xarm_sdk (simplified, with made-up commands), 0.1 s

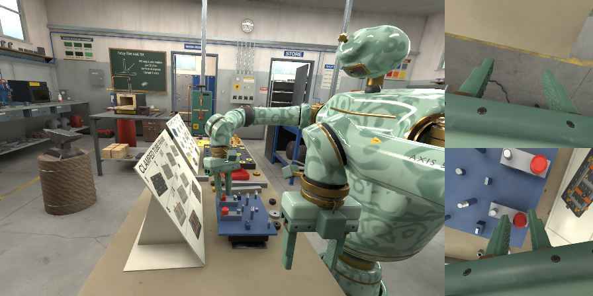R 481 -29 946, -10 18 -98, 87 50 0, 26. L 359 285 987, 0 1 -100, -100 1 0, 69. Base. Camera 547 562 1264, -9 -96 -27, -100 8 5
right.set_servo_cartesian([480.9, -28.6, 945.7, 179.9, -11.8, 119.9])
right.set_gripper_position(200)
left.set_servo_cartesian([359.1, 285.2, 986.6, 179.9, 0.8, -90.4])
left.set_gripper_position(537)
base.move(0.0, 0.0, 0.0)

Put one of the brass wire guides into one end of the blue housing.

right.set_servo_cartesian([483.1, -42.5, 971.2, 179.9, -11.0, 118.4])
left.set_servo_cartesian([359.2, 285.2, 986.6, 180.0, 0.8, -90.4])
